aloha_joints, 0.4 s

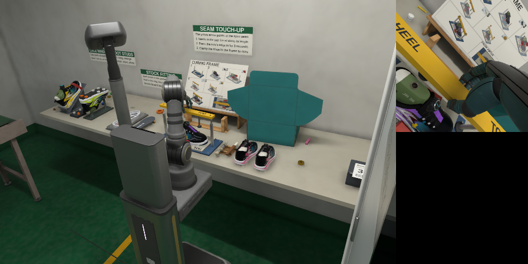R joints -7 4 30 108 -35 43 57, 451 221 212, 0 0 -100, 100 0 0, 28, tips 14 23 104, 19 63 105, 3 63 105. Torso joints 501. Base. Camera -803 -696 922, 73 49 -48, 53 -85 -7
[-0.123, 0.072, 0.523, 1.879, -0.608, 0.748, 0.989, 0.34, 0.014, 0.023, 0.104, 0.019, 0.063, 0.105, 0.003, 0.063, 0.105, 0.501, 0.000, 0.000, 0.000]

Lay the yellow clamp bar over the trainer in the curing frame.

[-0.118, 0.069, 0.521, 1.894, -0.602, 0.726, 0.969, 0.16, 0.018, 0.056, 0.089, 0.017, 0.040, 0.098, 0.003, 0.051, 0.101, 0.501, 0.000, 0.000, 0.000]
